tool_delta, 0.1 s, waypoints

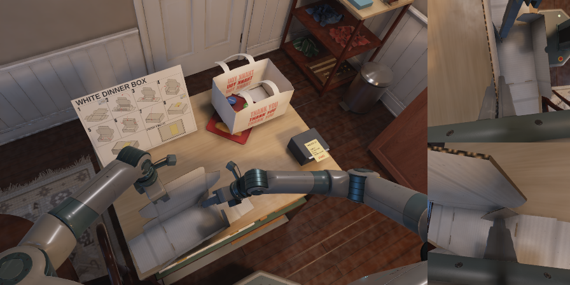R 14 1079 365, -61 79 -2, 71 56 42, 0. L -123 932 338, 20 98 0, 51 -10 -86, 2. Base. Camera 1106, 3 86 51, 100 -4 0

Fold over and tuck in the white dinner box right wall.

R498549463499490501501 L499500504500500500499 B500500500
